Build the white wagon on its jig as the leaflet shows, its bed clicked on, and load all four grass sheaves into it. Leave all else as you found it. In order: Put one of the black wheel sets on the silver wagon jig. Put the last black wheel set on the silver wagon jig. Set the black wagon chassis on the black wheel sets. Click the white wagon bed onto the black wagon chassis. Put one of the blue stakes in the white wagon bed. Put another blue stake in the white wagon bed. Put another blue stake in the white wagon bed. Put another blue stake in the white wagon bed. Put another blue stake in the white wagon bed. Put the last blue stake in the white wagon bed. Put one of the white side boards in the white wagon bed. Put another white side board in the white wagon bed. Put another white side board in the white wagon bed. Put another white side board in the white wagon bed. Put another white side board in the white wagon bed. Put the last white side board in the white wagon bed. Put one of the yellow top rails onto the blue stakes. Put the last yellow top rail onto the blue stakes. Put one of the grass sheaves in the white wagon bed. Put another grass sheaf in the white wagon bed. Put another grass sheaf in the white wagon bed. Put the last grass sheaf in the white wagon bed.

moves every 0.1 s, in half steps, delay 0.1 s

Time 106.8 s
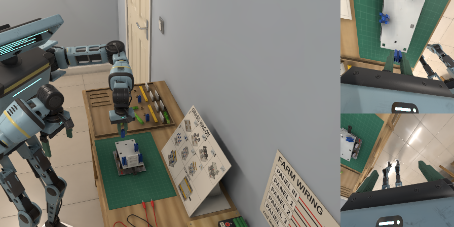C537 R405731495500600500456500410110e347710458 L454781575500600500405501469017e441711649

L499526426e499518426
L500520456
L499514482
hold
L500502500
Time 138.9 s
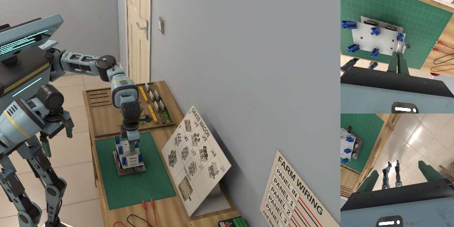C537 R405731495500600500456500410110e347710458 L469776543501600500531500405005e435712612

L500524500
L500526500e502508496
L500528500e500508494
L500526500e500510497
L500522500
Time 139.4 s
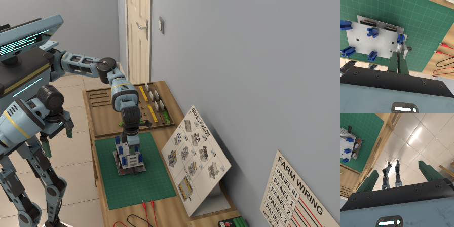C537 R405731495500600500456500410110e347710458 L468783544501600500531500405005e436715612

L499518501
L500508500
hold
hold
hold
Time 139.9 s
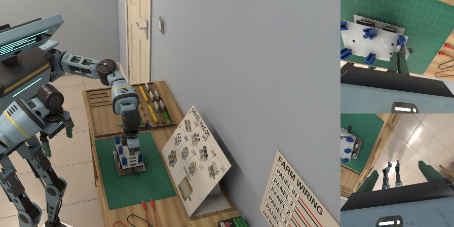C537 R405731495500600500456500410110e347710458 L468787544501600500531500405005e436717612

hold
hold
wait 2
L500500500501500501510
L500500500501500501504
L500498500
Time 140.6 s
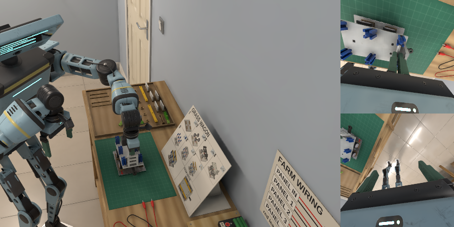C537 R405731495500600500456500410110e347710458 L468787544501600500531500405005e435717611

L500494500
L500486500
L501476501
L501468501
L501462501
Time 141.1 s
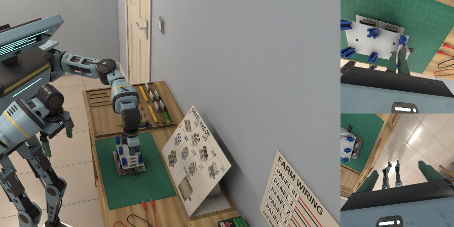C537 R405731495500600500456500410110e347710458 L469783544500600501531501405008e435715612

L503454511500506500500
L505446528500516500500
L510450554500524500500
L515460580500532500500e516468581
L519476598500536500513e516476595
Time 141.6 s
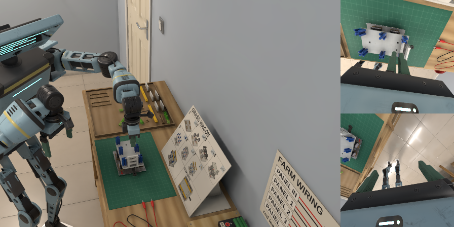C537 R405731495500600500456500410110e347710458 L470771550501600500521500402008e438709620

L520488605500536500500e511488599
L518498607501534501500e504498601
L520504605501534501500e500502593
L520510605501536501500e495506590
L520512605500536500500e490510589
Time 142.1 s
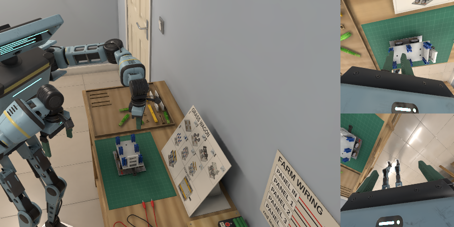C537 R405731495500600500456500410110e348710458 L475768579501600500487500401021e440705647

L520512605500534500500e485510586
L518520607501534501500e481516582
L520518605501536501500e480514572
L520520605501536501500e475514570
L518522604500536500500e474516566
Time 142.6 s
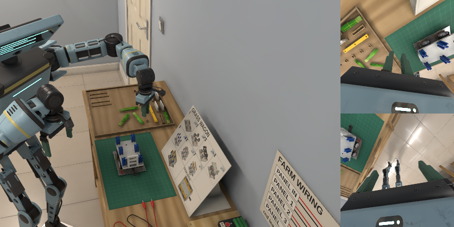C537 R405731495500600500456500410110e347710458 L480771605501600500457500410021e436709670

L520524602500536500500e471518563
L520526602500536500500e473514553
L518530604500536500500
L520526602501534499500
L518532604503534500500
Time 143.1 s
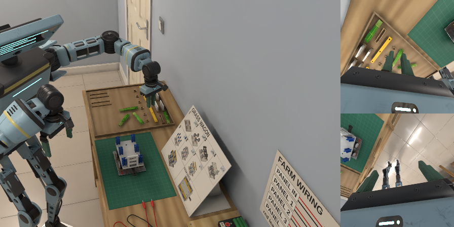C537 R405731495500600500456500410110e347710458 L486779637500600499426500432021e428713687

L520534600500536500500
L519538598500536500500
L516542590500534500500
L515546577501530499500
L510540554501522499500e494506505
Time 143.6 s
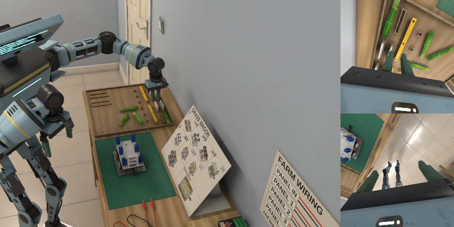C537 R405731495500600500456500410110e347710458 L491789664500600500408500460021e423719695

L506526527500512500500
L504512510500506500500
hold
L500500500
hold
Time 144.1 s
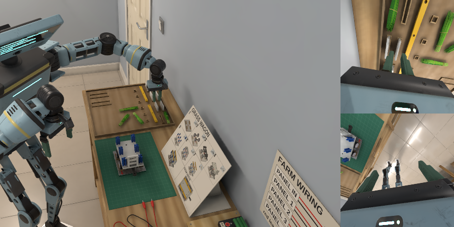C537 R405731495500600500456500410110e347710458 L493795672500600500404500471021e423720695

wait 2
L500504500
L500510500
L499522499
L499530499
L500532500
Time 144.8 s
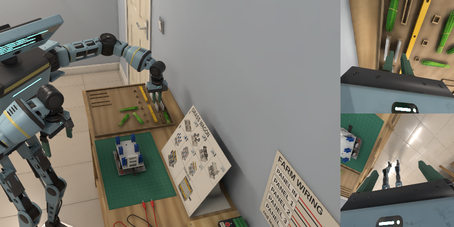C537 R405731495500600500456500410110e347710458 L493799672500600500404500471021e423721695

L500528500
L499518499
L500508500
hold
hold
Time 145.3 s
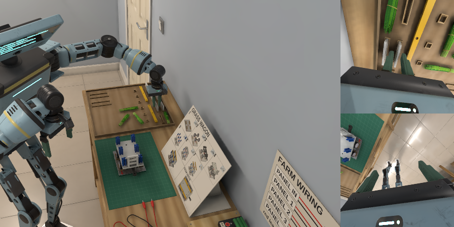C537 R405731495500600500456500410110e347710458 L493804672500600500404500471021e424723694

L500500500500500500480
hold
hold
hold
hold
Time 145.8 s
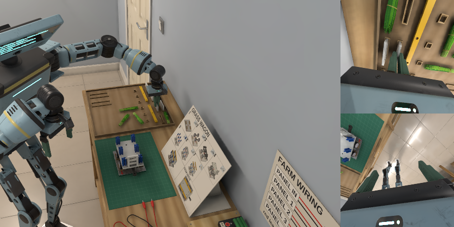C537 R405731495500600500456500410110e347710458 L493804672500600500404500471005e424723694

L500496500
L500490500
L500474497
L499460493
L495446474
L491440453
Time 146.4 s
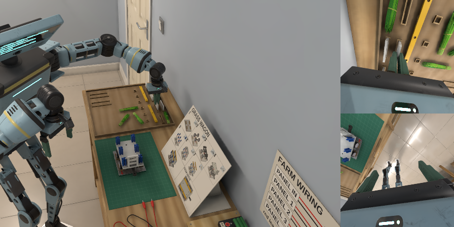C537 R405731495500600500456500410110e347710458 L493800672500600500404500471005e423722695

L491442429e507476490
L487450411500498500500e515476481
L486456401e521480472
L484462399e525482465
L483470398
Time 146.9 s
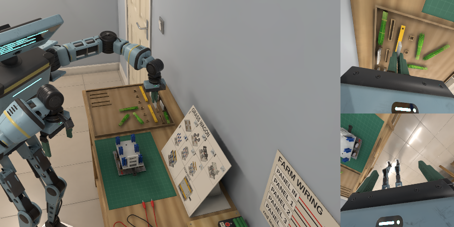C537 R405731495500600500456500410110e347710458 L489784651501600500405501470005e425716692

L484472396
L486474395
L484476396e530482441
L485478393
L485478393
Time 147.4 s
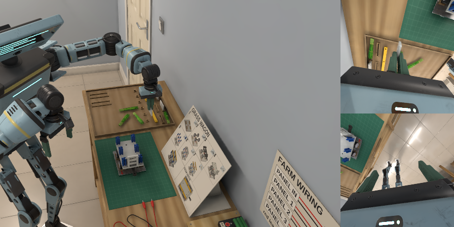C537 R405731495500600500456500410110e348710458 L485776622500600500405500470005e433712678

L483482395
L485484393e522486421
L485486393500498500500e518486417
L485486393e515490411
L485492393e510496411
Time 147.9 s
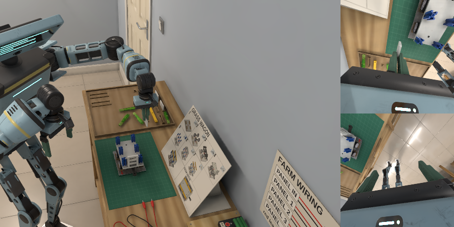C537 R405731495500600500456500410110e348710458 L480771592500600500405500469005e439708657

L485496393e505500407
L485502393e500506404
L486512401e496510405
L488526420
L493532443
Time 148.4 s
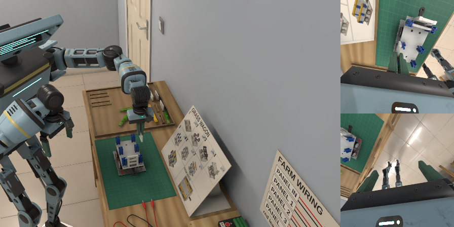C537 R405731495500600500456500410110e347710458 L476770566500600500405500469005e440709630

L495528469
L499516490
L500506500
L500502500
hold
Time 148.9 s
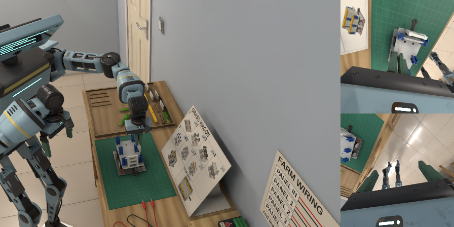C537 R405731495500600500456500410110e347710458 L475777555500600500405500469005e439713623

hold
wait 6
L499502499
L500504497
L500508494500502500500
L500510494
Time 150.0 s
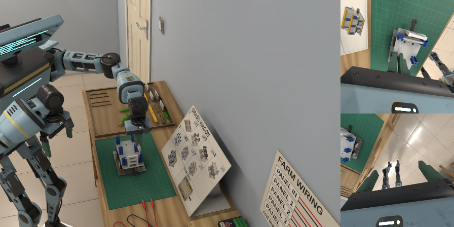C537 R405731495500600500456500410110e347710458 L475777555500600500405500469005e439713622

L500514497500502500500
L500520500
L500524500
L500526500
L500528500
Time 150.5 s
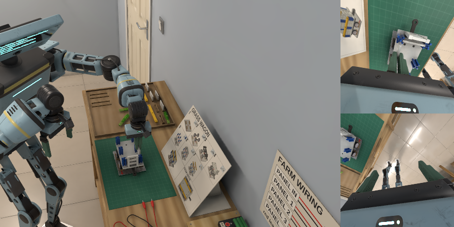C537 R405731495500600500456500410110e347710458 L475783554500600500404500471005e439716621

L500526500
L500524500
L500516500
L500508500
hold
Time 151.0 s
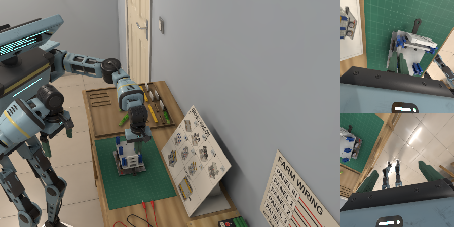C537 R405731495500600500456500410110e347710458 L475789554500600500404500471005e439720621

hold
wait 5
L500500500500500500511
hold
hold
hold
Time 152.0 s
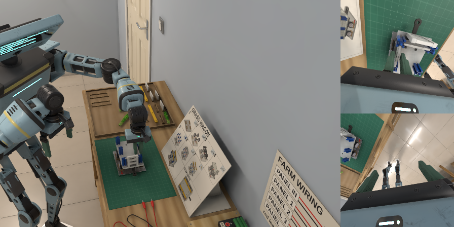C537 R405731495500600500456500410110e347710458 L475789554500600500404500471016e439720621

L500498500
L500494500
L501480501
L503462506e501474507
L505450523e505464523
L509448547
